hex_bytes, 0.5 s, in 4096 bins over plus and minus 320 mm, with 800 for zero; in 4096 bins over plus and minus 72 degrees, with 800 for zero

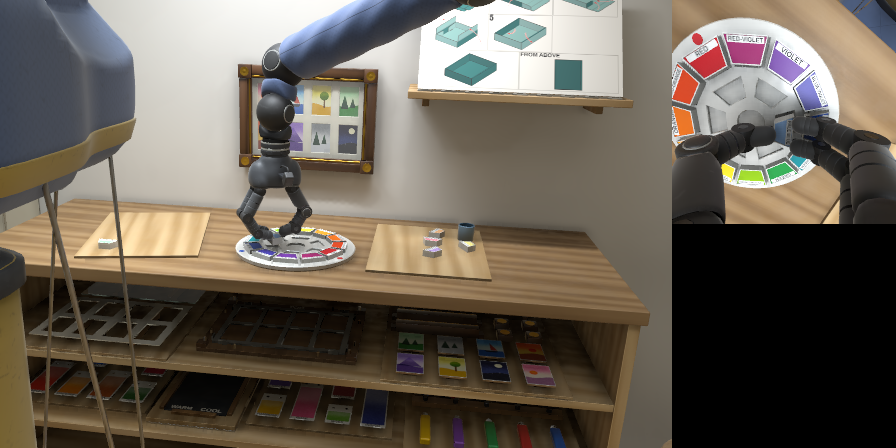R -118 423 1315, 0 100 1, -93 0 -38, 16, tips 0 -21 159, 15 18 160, -15 18 160. Base. Camera 1263, 1 29 96, 100 -3 0

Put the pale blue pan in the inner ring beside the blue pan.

8028068417FD8007F1FCD800800800800800800800800800800800800
